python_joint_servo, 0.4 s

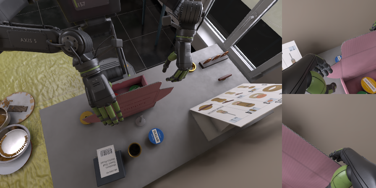R joints 101 27 -95 92 55 -67 73, 616 -57 277, 20 7 -98, 98 4 21, 96, tips 15 -12 123, 21 106 124, 4 106 126, -13 107 122, -28 104 103. L joints 59 43 -36 101 61 -83 48, 559 188 259, -1 -40 -92, -100 -2 2, 26, tips 15 -26 124, 21 -67 126, 4 -67 126, -13 -68 122, -28 -70 109. Torso joints 429. Base. Camera 769 -40 721, -33 18 -92, 38 93 5
right.servo_j([1.765, 0.471, -1.650, 1.601, 0.965, -1.167, 1.266])
right.gripper.move(0.096)
right.move_thumb(0.015, -0.012, 0.123)
right.move_index(0.021, 0.106, 0.124)
right.move_middle(0.004, 0.106, 0.126)
right.move_ring(-0.013, 0.107, 0.122)
right.move_little(-0.028, 0.104, 0.103)
left.servo_j([1.037, 0.744, -0.626, 1.760, 1.066, -1.447, 0.846])
left.gripper.move(0.026)
left.move_thumb(0.015, -0.026, 0.124)
left.move_index(0.021, -0.067, 0.126)
left.move_middle(0.004, -0.067, 0.126)
left.move_ring(-0.013, -0.068, 0.122)
left.move_little(-0.028, -0.070, 0.109)
torso.move(0.429)
base.move(0.000, 0.000, 0.000)

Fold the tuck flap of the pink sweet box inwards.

right.servo_j([1.762, 0.319, -1.704, 1.586, 0.837, -1.274, 1.444])
right.move_thumb(0.015, -0.013, 0.123)
right.move_ring(-0.012, 0.106, 0.122)
right.move_little(-0.028, 0.105, 0.102)
left.servo_j([1.102, 0.670, -0.629, 1.531, 1.086, -1.389, 0.704])
left.move_little(-0.028, -0.069, 0.109)
